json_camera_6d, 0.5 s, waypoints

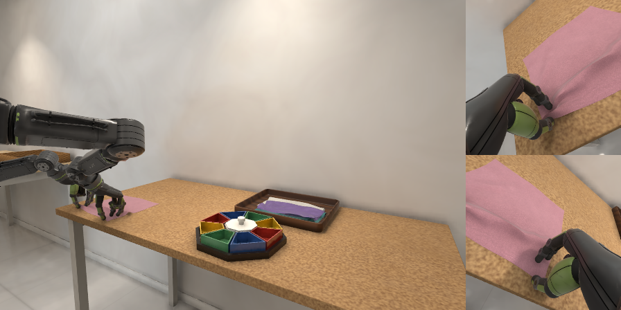R -459 222 1027, -4 98 17, 56 -12 82, 28, tips 15 26 124, 24 61 125, 6 77 124, -9 40 66, -21 39 59. L -622 204 1144, 4 99 12, -54 13 -83, 20, tips 15 -32 124, 24 -57 126, 6 -76 125, -10 -40 66, -21 -39 59. Base. Camera 386, 1 -99 -14
{"right": {"position": [-0.459, 0.222, 1.027], "rotation": [-0.827, -0.132, 0.546, 0.560, -0.119, 0.820], "gripper": 0.028, "thumb": [0.015, 0.026, 0.124], "index": [0.024, 0.061, 0.125], "middle": [0.006, 0.077, 0.124], "ring": [-0.009, 0.040, 0.066], "little": [-0.021, 0.039, 0.059]}, "left": {"position": [-0.622, 0.204, 1.144], "rotation": [0.842, 0.028, -0.539, -0.537, 0.126, -0.834], "gripper": 0.020, "thumb": [0.015, -0.032, 0.124], "index": [0.024, -0.057, 0.126], "middle": [0.006, -0.076, 0.125], "ring": [-0.010, -0.040, 0.066], "little": [-0.021, -0.039, 0.059]}, "base": [0.000, 0.000, 0.000]}

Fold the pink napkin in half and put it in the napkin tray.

{"right": {"position": [-0.458, 0.225, 1.028], "rotation": [-0.827, -0.131, 0.547, 0.561, -0.120, 0.819], "gripper": 0.016, "thumb": [0.015, 0.034, 0.125], "index": [0.024, 0.053, 0.126], "middle": [0.007, 0.077, 0.125], "ring": [-0.010, 0.039, 0.065], "little": [-0.021, 0.039, 0.059]}, "left": {"position": [-0.622, 0.208, 1.144], "rotation": [0.842, 0.028, -0.538, -0.537, 0.119, -0.835], "gripper": 0.000, "thumb": [0.015, -0.039, 0.125], "index": [0.024, -0.047, 0.125], "middle": [0.006, -0.076, 0.126], "ring": [-0.010, -0.040, 0.066], "little": [-0.021, -0.039, 0.059]}, "base": [0.000, 0.000, 0.000]}
